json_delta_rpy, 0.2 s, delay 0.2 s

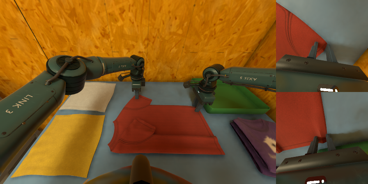R 504 -298 814, 0 0 -100, 100 -1 0, 27. L 592 19 815, 1 -1 -100, 100 0 1, 27. Base. Camera 113 2 1247, 76 2 -65, 2 -100 0

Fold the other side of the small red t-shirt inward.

{"right": {"position": {"x": -3.0, "y": 0.3, "z": 0.1}, "grip": 0.14}, "left": {"position": {"x": -3.1, "y": 0.7, "z": 0.0}, "rotation": {"roll": -0.1, "pitch": -0.1, "yaw": 0.0}, "grip": 0.13}}
